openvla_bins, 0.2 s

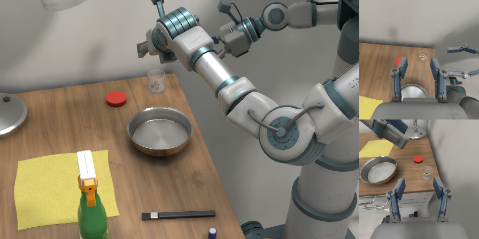R 37 -150 1383, -89 44 14, -20 -63 75, 68. L -56 -161 1298, -24 6 97, 96 -16 24, 56. Camera 870, 2 -77 -64

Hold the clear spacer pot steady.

done
